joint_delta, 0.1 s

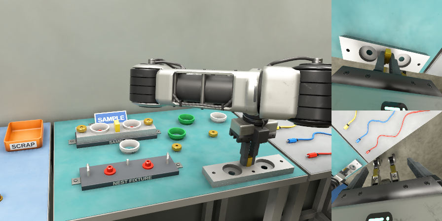R joints 118 34 -92 104 -64 98 -109, 388 -110 279, 0 0 -100, 0 -100 0, 110. L joints 70 70 -87 136 74 -84 -92, 292 242 35, 0 1 -100, 37 -93 -1, 14. Torso joints 426. Base. Camera -422 438 491, 91 4 -41, 6 -100 4

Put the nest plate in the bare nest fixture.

R500501500502500500500500 L519505517511530481500486 B500500500
